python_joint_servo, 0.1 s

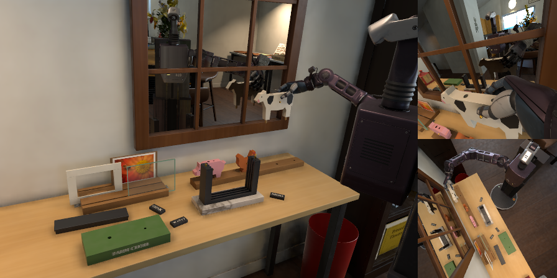R joints 49 72 -26 85 99 -57 40, 555 -363 363, 27 74 -61, 94 -34 0, 18, tips 15 29 106, 19 60 105, 3 60 105, -10 77 102, -23 78 91. Torso joints 711. Base. Camera -106 879 684, 61 -71 -37, -74 -67 6
arm.servo_j([0.851, 1.254, -0.447, 1.489, 1.722, -0.991, 0.692])
arm.gripper.move(0.018)
arm.move_thumb(0.015, 0.029, 0.106)
arm.move_index(0.019, 0.060, 0.105)
arm.move_middle(0.003, 0.060, 0.105)
arm.move_ring(-0.010, 0.077, 0.102)
arm.move_little(-0.023, 0.078, 0.091)
torso.move(0.711)
base.move(0.000, 0.000, 0.000)

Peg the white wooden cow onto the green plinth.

arm.servo_j([0.851, 1.254, -0.447, 1.491, 1.722, -0.990, 0.694])
arm.gripper.move(0.004)
arm.move_thumb(0.016, 0.055, 0.096)
arm.move_index(0.018, 0.047, 0.101)
arm.move_middle(0.004, 0.049, 0.101)
base.move(-0.001, 0.001, 0.013)
